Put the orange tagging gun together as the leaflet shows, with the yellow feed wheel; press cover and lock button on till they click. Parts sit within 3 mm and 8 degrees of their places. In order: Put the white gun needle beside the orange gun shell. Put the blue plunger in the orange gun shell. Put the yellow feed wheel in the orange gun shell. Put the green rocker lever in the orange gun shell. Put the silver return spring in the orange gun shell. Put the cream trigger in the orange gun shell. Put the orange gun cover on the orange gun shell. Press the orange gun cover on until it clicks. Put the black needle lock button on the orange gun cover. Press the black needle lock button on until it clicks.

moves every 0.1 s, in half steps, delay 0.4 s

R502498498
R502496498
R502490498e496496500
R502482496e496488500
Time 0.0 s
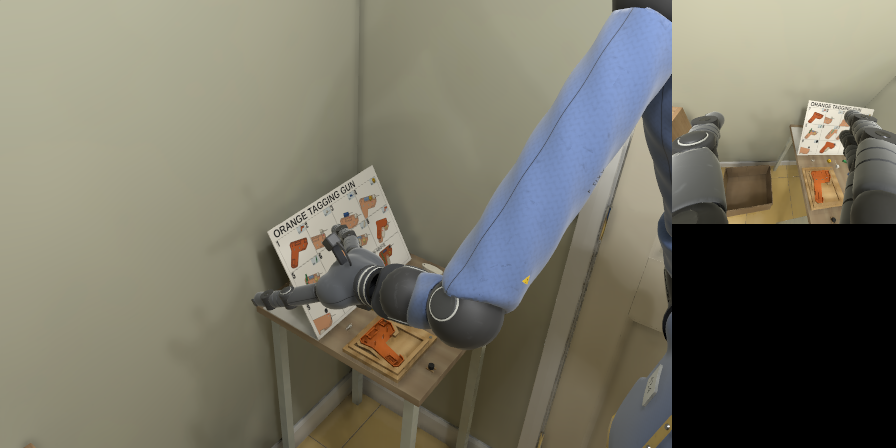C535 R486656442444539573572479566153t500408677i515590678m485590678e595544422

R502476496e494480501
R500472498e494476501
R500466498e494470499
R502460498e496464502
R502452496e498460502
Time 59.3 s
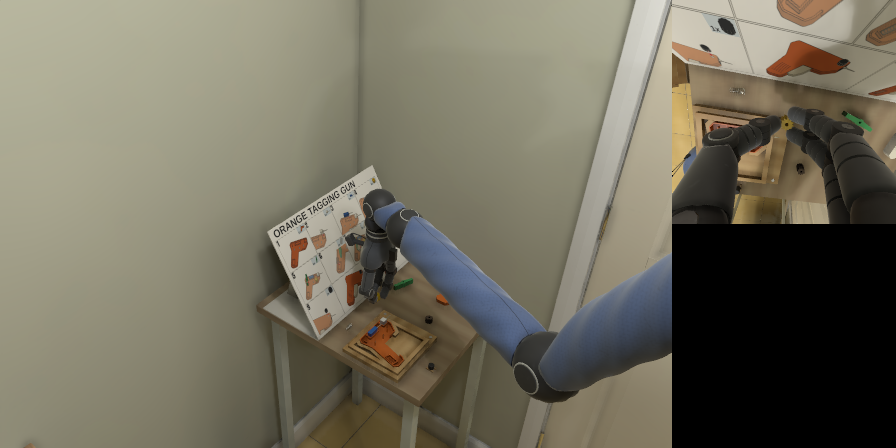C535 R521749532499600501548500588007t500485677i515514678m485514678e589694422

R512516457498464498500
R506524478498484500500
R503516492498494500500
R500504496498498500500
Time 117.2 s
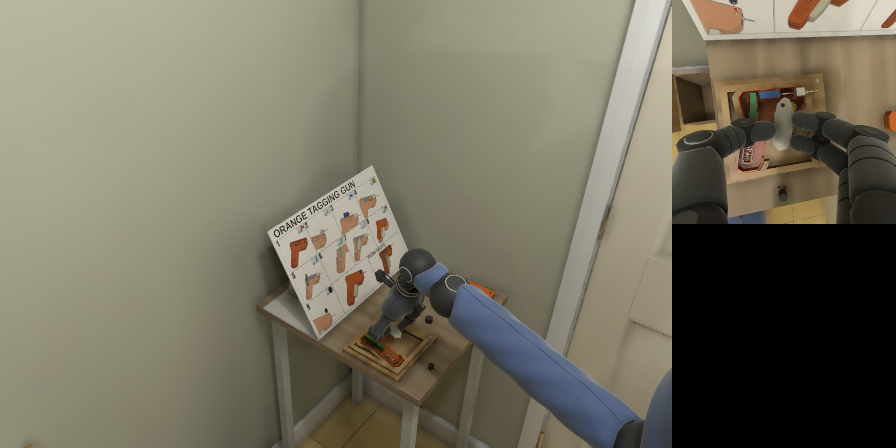C535 R529753507484594530574491566016t500479658i515518660m485518660e621709387

R503500490476506504500
R503498492476506504500
R501500490476506504500
R501498492478506502500
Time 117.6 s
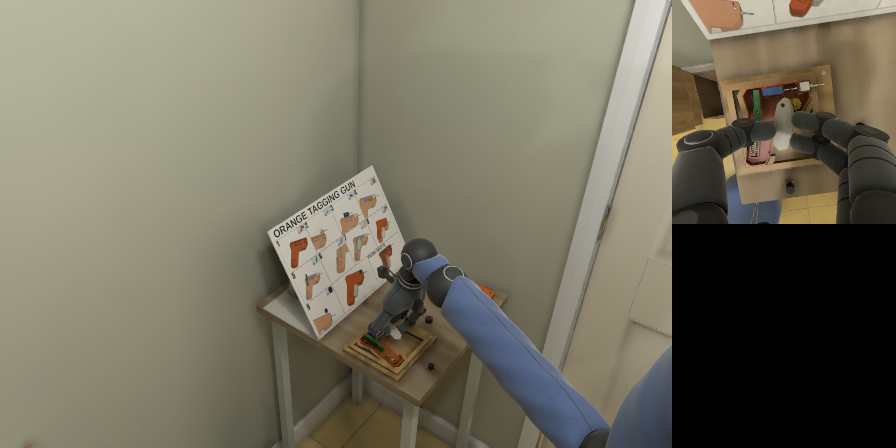C535 R529753506482597516577504564016t500479658i515518660m485518660e603708382

R501498492480504502500e453482528
R500496496486502501500
hold
hold
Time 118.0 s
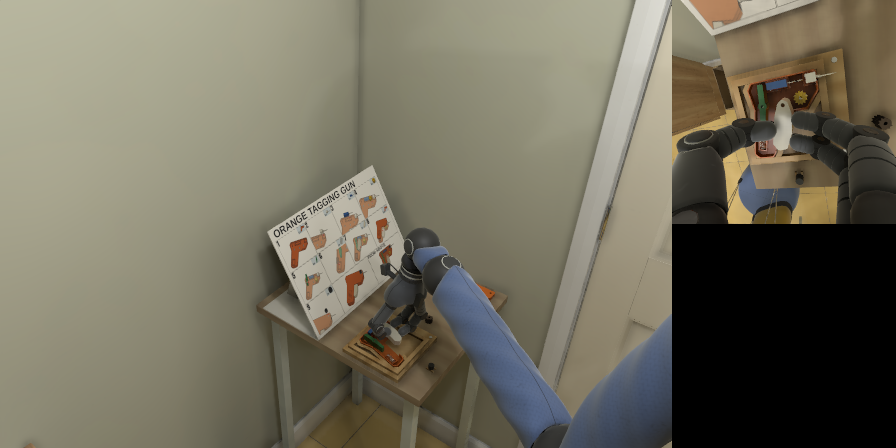C535 R529754504478598498579519558016t500480658i515518660m485518660e587704383

hold
hold
hold
hold
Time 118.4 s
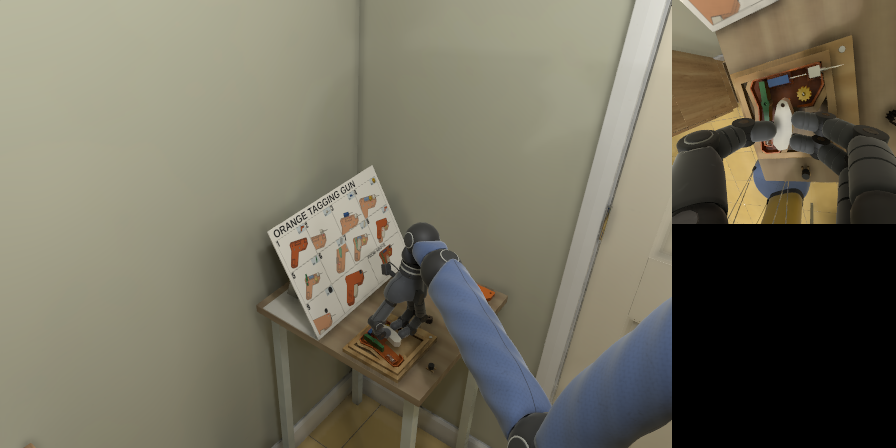C535 R528755503477597488580525554016t500480658i515518660m485518660e580702386

R502496500
Rt500502500i500498500m500497499
hold
hold
R500502496
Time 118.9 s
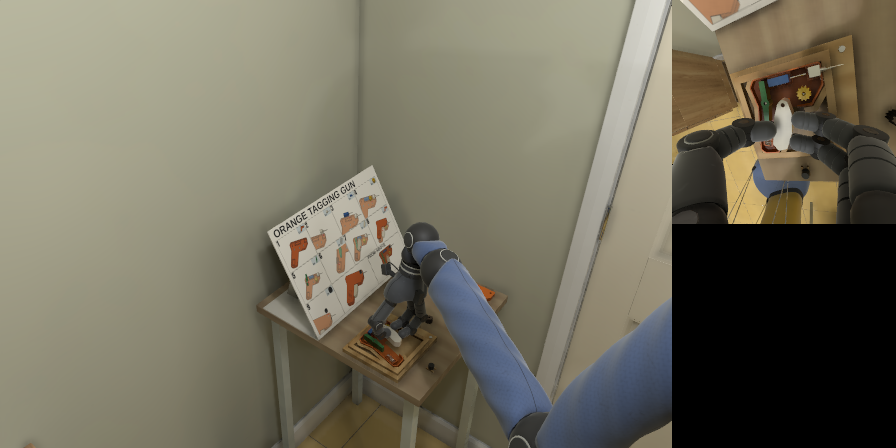C535 R529755503478597488580525554016t500480658i515518660m485518660e580702386

R499508494
hold
hold
hold
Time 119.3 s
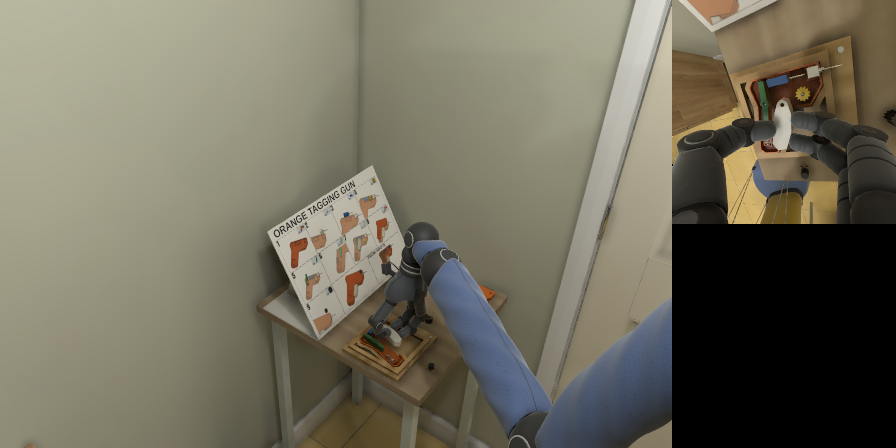C535 R529755503478597488580525554016t500479659i515517660m485517660e580702386

R502498498500500502500
R504500500500498504500
R502502500
R500504498500500502500
R500506498
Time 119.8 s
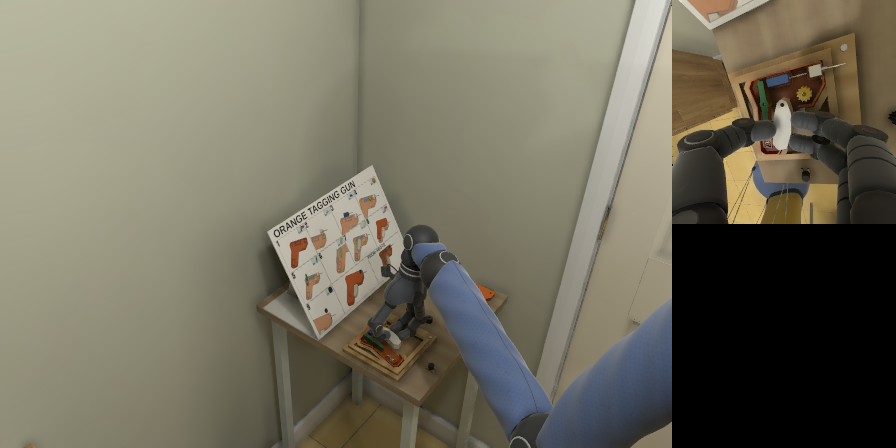C535 R528756502478597488580525554016t500479659i515517660m485517660e581702386

R502506498
R502506498
R500506498
hold
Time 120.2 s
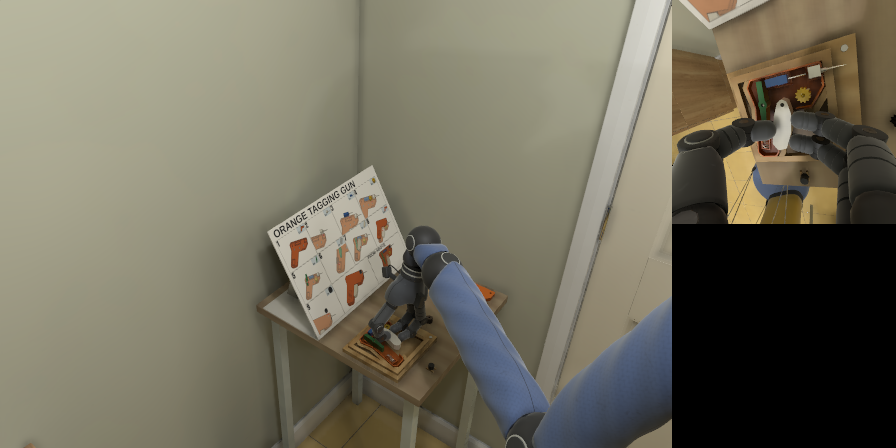C535 R529757503476596488579527555016t500479659i515517660m485517660e579702386

hold
hold
Rt500502499m500499499
Rt500499500i500499500m500499500
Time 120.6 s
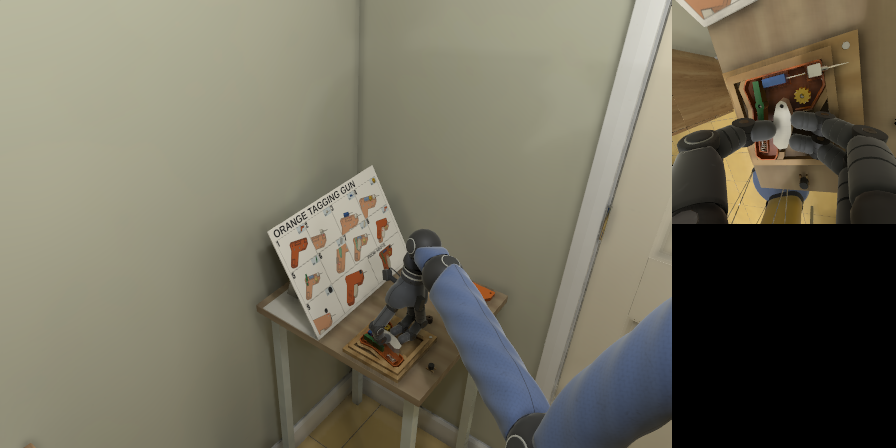C535 R529759503476596488579527555016t500479659i515517660m485517660e579702385

Rt500498500i500502500m500502500
Rt500497500i500503500m500503500
Ri500505500m500504500
Rm500503500
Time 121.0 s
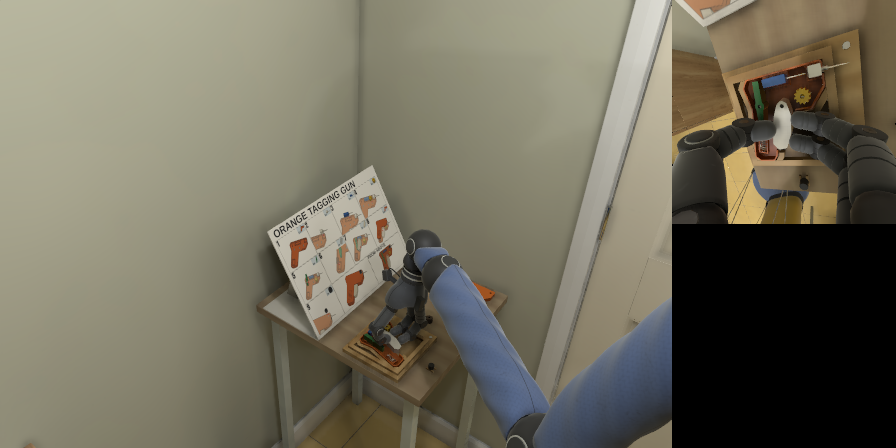C535 R529759503476596488579527555016t500479659i515517660m485517660e579702385

Rt500500499
hold
hold
hold
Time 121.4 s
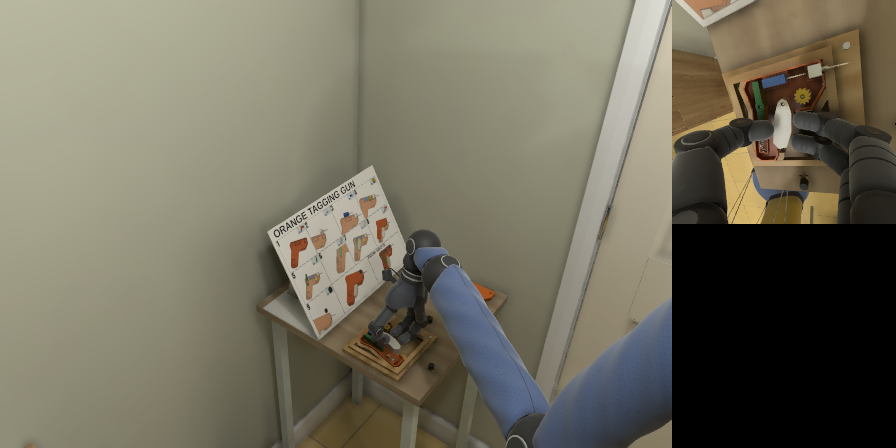C535 R529759503476596488579527555022t500476659i515520660m485520660e579702385

R500482498502500496500
R500466498505500490500
R500464498510500481500
R498468498515500473500
R498476496513500473500
R498480496510500479500
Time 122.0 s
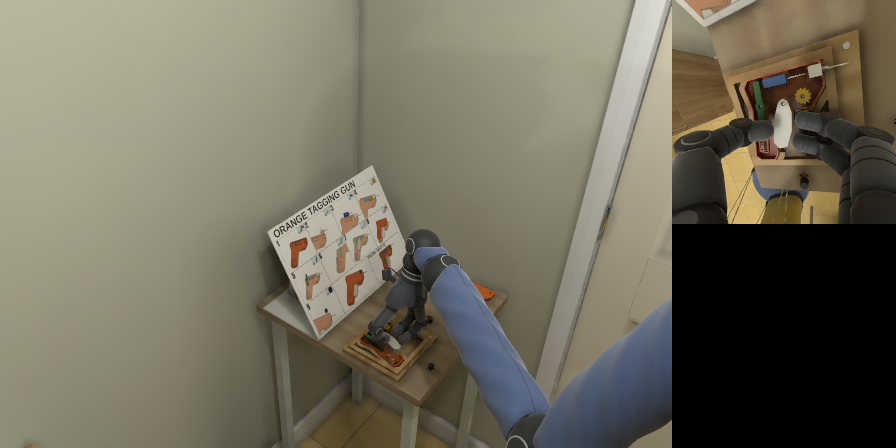C535 R528758503477597488579526555023t500477658i515522660m485522660e580702386

R498488498507500489500
hold
hold
R500496496
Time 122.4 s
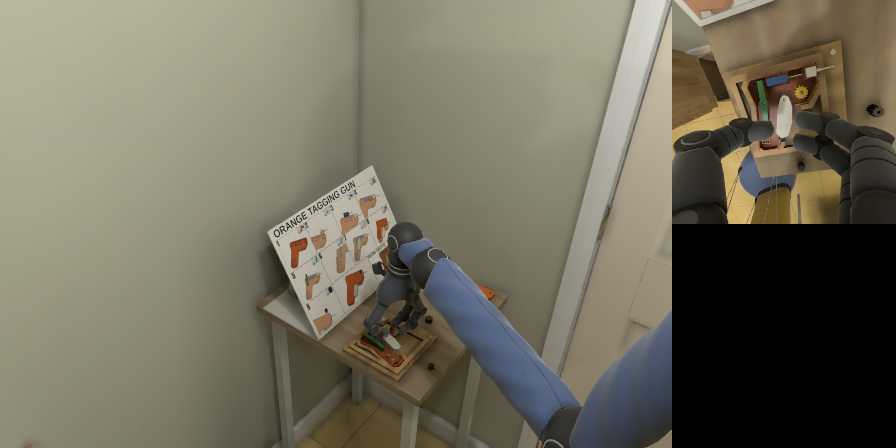C535 R529752503494600497582506556023t500477658i515522660m485522660e597705393

hold
hold
R517498516500516500500t500492500i500508500m500508500
R535500533500532500500t500487501i500513501m500513501
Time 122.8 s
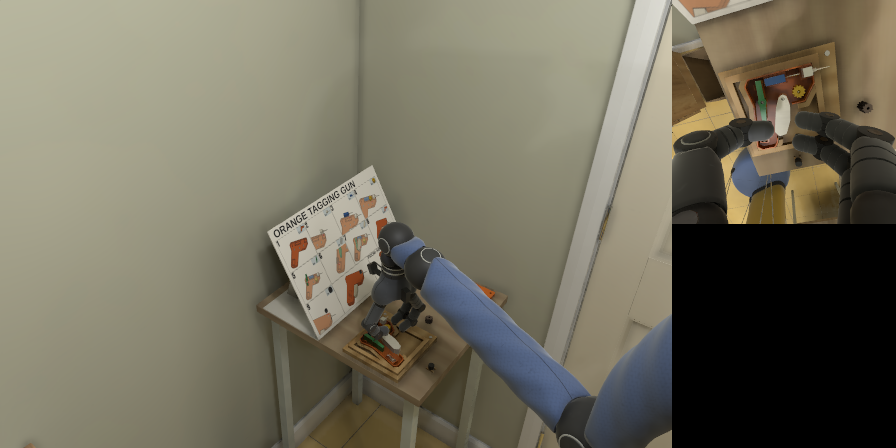C535 R528751503500600501583500556023t500477658i515522660m485522660e602705396

R553502553500550500500
R564502564500562500500
R572502573502568500500i500503500m500503500
R572502571502570500500
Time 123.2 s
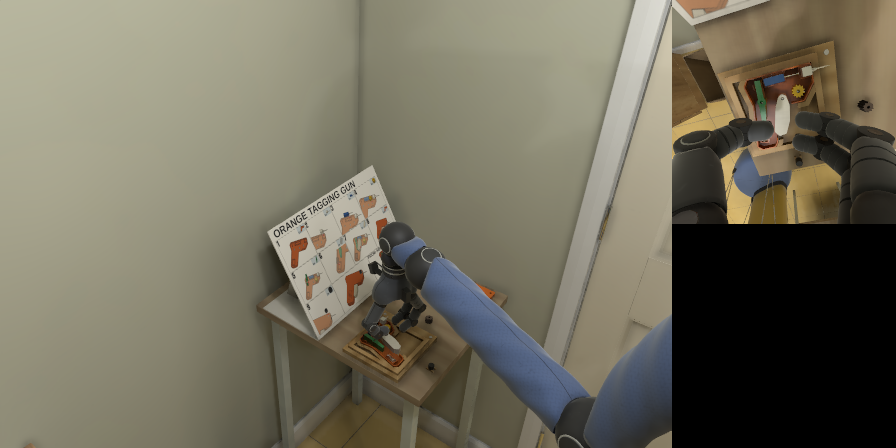C535 R530751504499600500585500553026t500475658i515523660m485523660e603705397

R572500571502570500500
R574500573502570500500
R574502573500570500500
R574500573500570500500
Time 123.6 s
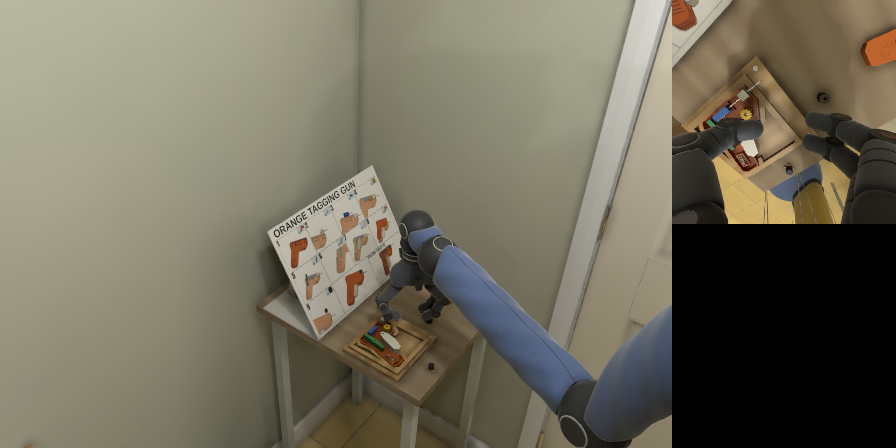C535 R543753518499600500599501511048t500464659i515534661m485534661e606704405

R570502569502568498500
R566504566502564498500
R552502551500548498500
R535500533500534498500
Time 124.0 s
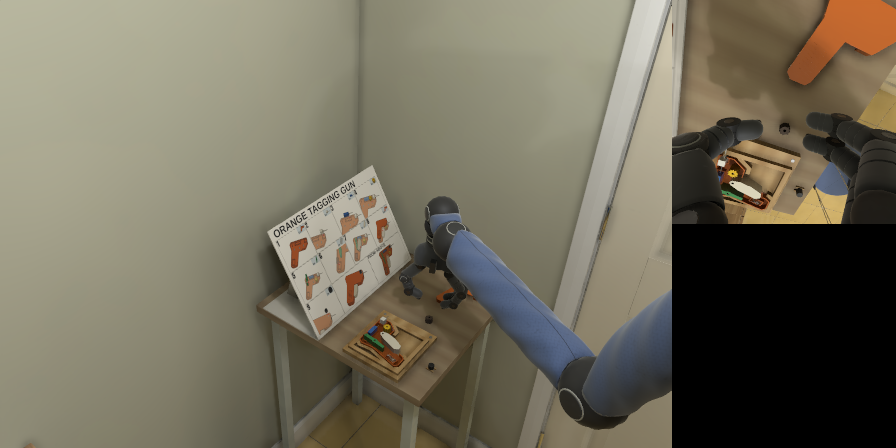C535 R558754535498600499591501459049t500464659i515535661m485535661e608700416

R519498516502518498500
hold
hold
hold
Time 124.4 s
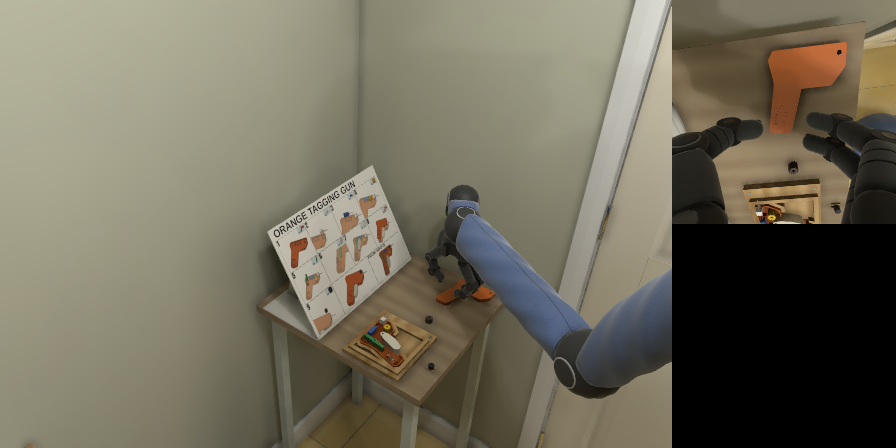C535 R572756549498600499563501422049t500464659i515535661m485535661e609695427

R502510496
R502524496500498498500
R500530496
R500524496
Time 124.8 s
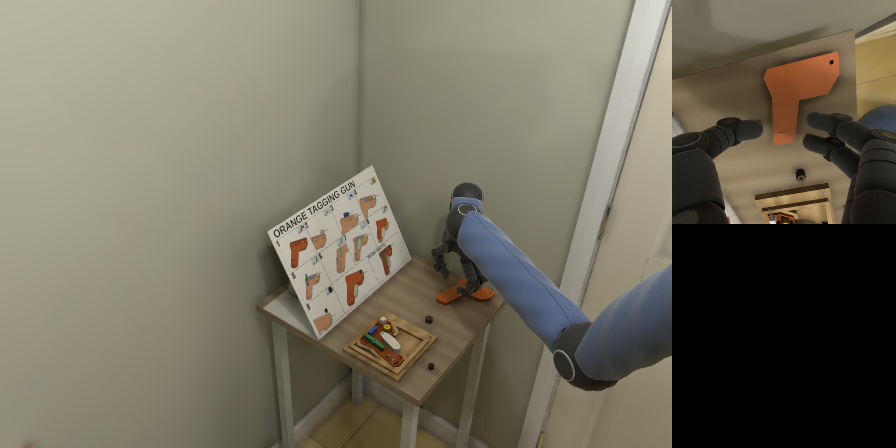C535 R574756552498600500556501417049t500464659i515535661m485535661e609694428

R500522496
R500516496e494500499
R502506496
hold
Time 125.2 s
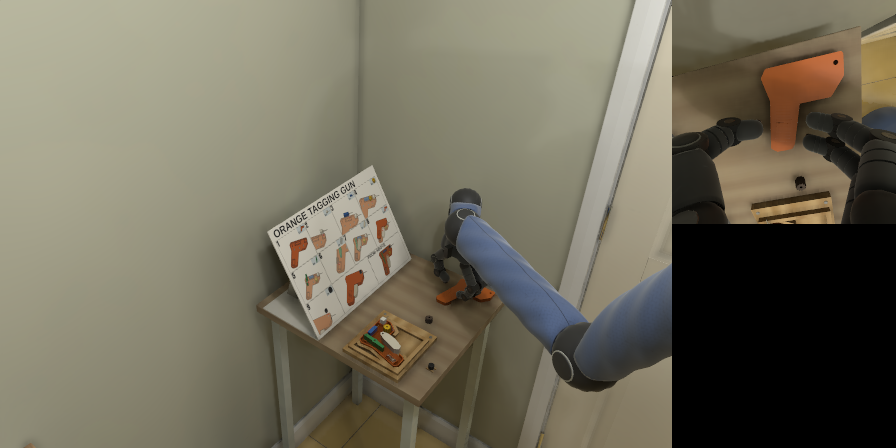C535 R574761551499600500557500418049t500464659i515535661m485535661e608694428

hold
hold
Rt500504499i500496499m500496499
Rt500512499i500488499m500488499
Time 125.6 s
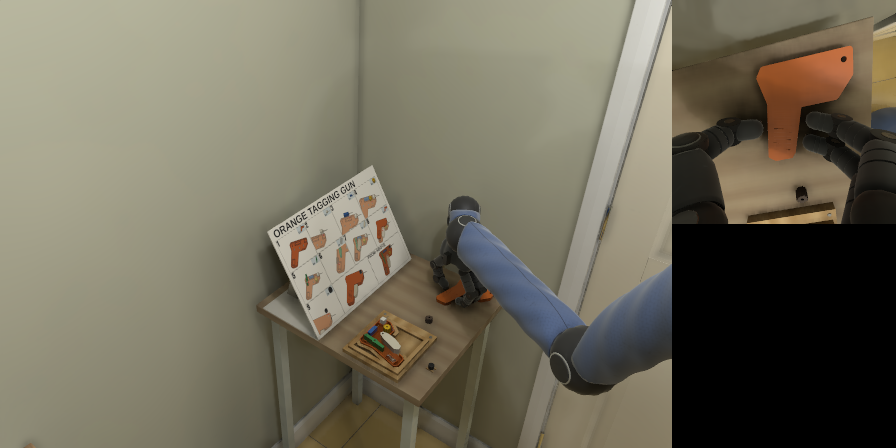C535 R574765551500600499557500418049t500464659i515535661m485535661e607695427

Rt500501500i500499500m500499500
Rt500503500i500498500m500498500
Rt500504500i500495500m500495500
Rt500505500i500494500m500495500
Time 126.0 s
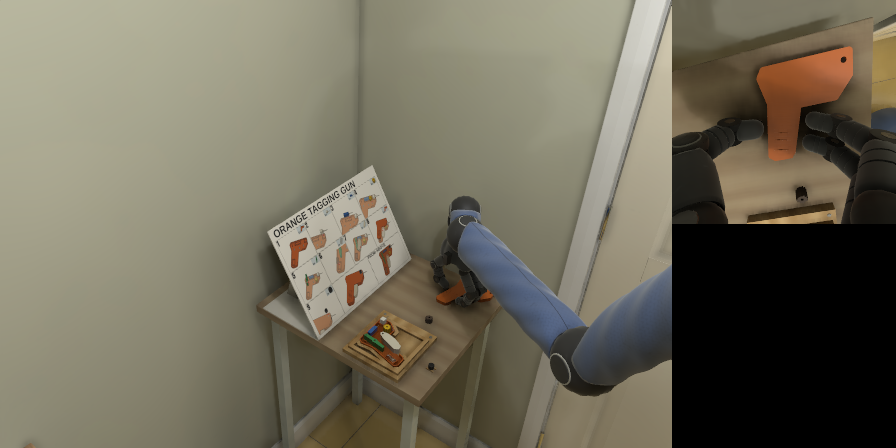C535 R574765551499600500557500418045t500466659i515533661m485533661e607695426

Rt500504500i500495500m500495500
Rt500500499i500499499m500499499
Rt500502498i500498498m500498498
hold
